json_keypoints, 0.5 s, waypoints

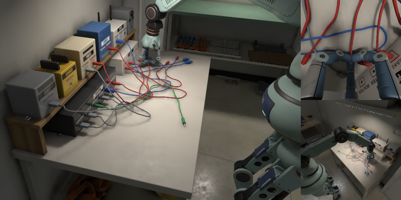R 616 -231 21, 12 -1 -99, 99 -1 12, 0, tips 0 -7 133, 7 4 133, -7 3 133. Base. Camera 332 929 565, 18 -82 -54, -97 -25 4
{"arm": {"points": [601.7, -229.9, 140.4, 605.9, -230.4, 20.0, 625.7, -230.7, 22.4], "thumb": [0.0, -6.7, 132.7], "index": [7.2, 4.4, 132.7], "middle": [-6.5, 3.1, 132.8]}, "base": [0.0, 0.0, 0.000]}

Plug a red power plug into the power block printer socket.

{"arm": {"points": [611.8, -224.5, 134.5, 615.2, -225.0, 14.0, 638.0, -225.1, 16.8], "thumb": [0.0, 5.1, 123.8], "index": [-9.7, -5.7, 118.8], "middle": [10.3, -6.1, 118.5]}, "base": [0.1, 0.0, 0.000]}
